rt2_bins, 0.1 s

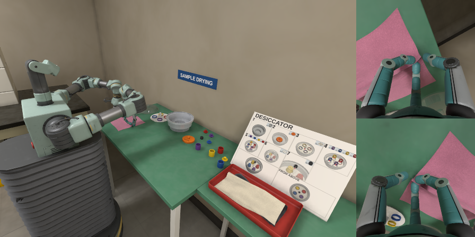R 478 29 27, 1 -15 -99, -2 99 -15, 13, tips 0 -26 146, 8 3 142, -8 3 142. L 472 254 24, 0 14 -99, -2 99 14, 12, tips 0 26 147, 11 -3 143, -5 -1 141. Base. Camera -6 -1020 616, 59 68 -44, 76 -65 3

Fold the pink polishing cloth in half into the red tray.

0 128 128 131 128 128 128 255 128 128 128 128 128 128 128 128 128 128 128 131 128 128 128 255 128 128 128 128 128 128 128 128 128 128 128 128
